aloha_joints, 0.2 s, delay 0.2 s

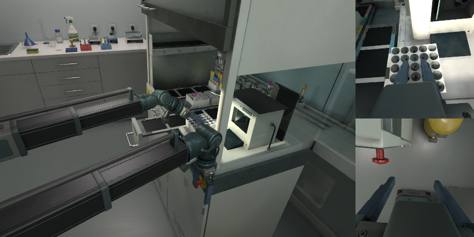R joints -16 189 204 0 -90 16, 816 43 896, 0 0 -100, 0 -100 0, 80. L joints 14 136 200 17 -38 -21, 959 345 992, 80 1 -59, 1 -100 0, 24. Torso joints 646. Camera 516 -413 1525, 34 78 -52, 93 -38 4
[0.237, 0.136, 0.200, 0.295, -0.668, -0.368, 0.30, -0.272, 0.189, 0.204, 0.000, -1.571, 0.272, 1.00, 0.646]

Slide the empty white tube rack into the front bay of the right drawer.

[0.242, 0.133, 0.197, 0.315, -0.649, -0.388, 0.00, -0.272, 0.189, 0.204, 0.000, -1.571, 0.272, 1.00, 0.646]
